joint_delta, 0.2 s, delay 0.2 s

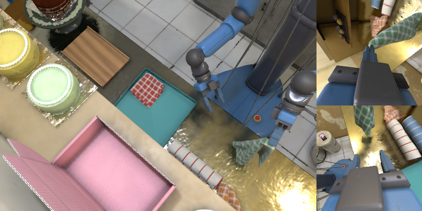R joints 1 -4 108 50 -86 -80, 458 -50 978, 22 76 -61, 97 -18 14, 60. L joints -16 -1 141 -26 -96 -80, 492 201 1149, 71 25 -66, -68 -2 -74, 3. Torso joints 776. Base. Camera 863 78 2078, -20 -26 -94, -69 73 -5

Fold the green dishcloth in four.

R568475507539486478500 L405524489424496543501 B500500500
